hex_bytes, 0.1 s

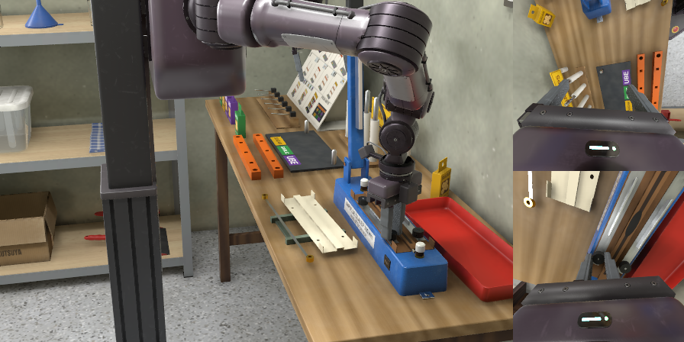R 268 643 1229, 0 100 0, 78 0 63, 22. L 173 446 1744, 21 98 -7, -97 22 7, 110. Base. Camera 726, 0 38 92, 100 1 0

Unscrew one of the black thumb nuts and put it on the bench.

7F47FC7FF80E80B7DAAA5800800800800800800000800800800
